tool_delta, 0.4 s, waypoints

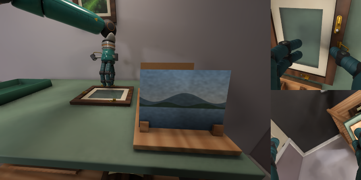R 306 -95 -54, 0 100 1, -83 0 56, 126, tips 0 -75 146, 12 74 147, -12 74 147. L -123 135 412, -1 97 -25, 7 25 97, 48, tips 0 33 145, 12 -32 147, -12 -32 147. Base. Head 25 23. Camera 981, 0 39 92, 100 0 0

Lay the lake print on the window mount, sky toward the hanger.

R500500500500500499500 L500500481500499499499i500500500m500500500 B500500500
